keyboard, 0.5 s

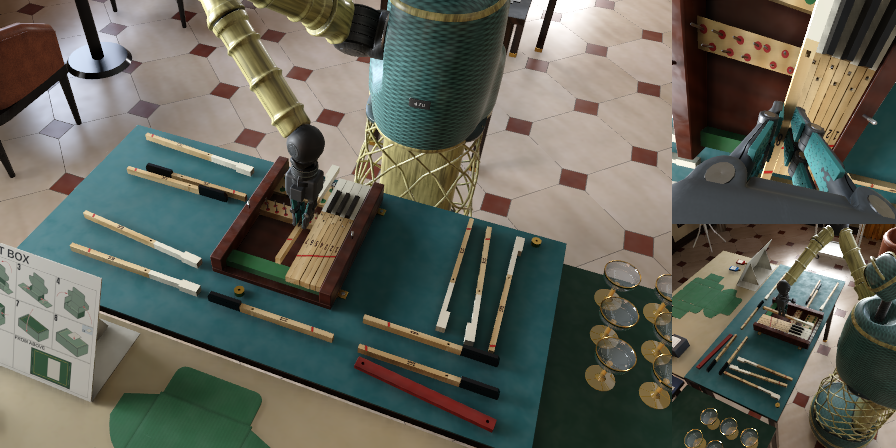R -60 1131 1081, -4 100 -4, 92 2 -38, 12. Base. Camera 2050, 2 73 68, 100 -2 0

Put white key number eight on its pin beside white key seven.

> d6 f10 s2 q1 x12
